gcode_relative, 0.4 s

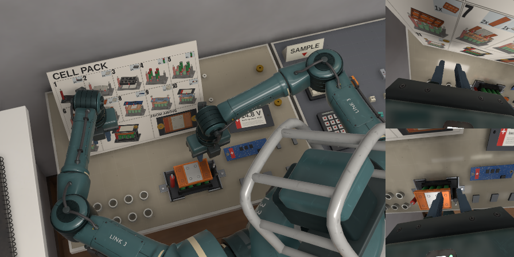R 392 25 906, 0 1 -100, -5 -100 -1, 33. L 568 273 917, -1 0 -100, -20 -98 0, 26. Base. Camera -48 318 2144, 39 -21 -90, -46 -89 2

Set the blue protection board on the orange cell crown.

T1 G91 G1 X10.0 Y-31.0 Z-3.4 A0.3 B0.0 C16.3 S58.1
